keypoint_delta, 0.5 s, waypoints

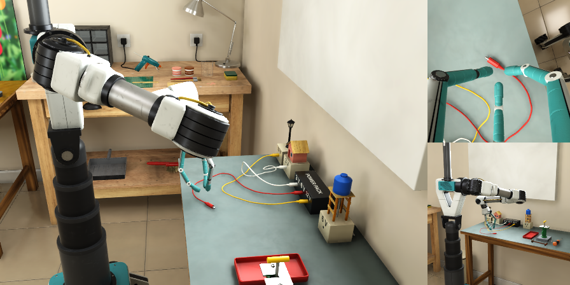R -25 643 1078, 21 96 -21, -68 29 67, 22, tips 0 -18 199, 15 9 200, -15 9 199. Camera 703, 0 41 91, 100 -1 0

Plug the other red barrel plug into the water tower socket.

R516546484502498497496500503t500500500i500500500m500500500
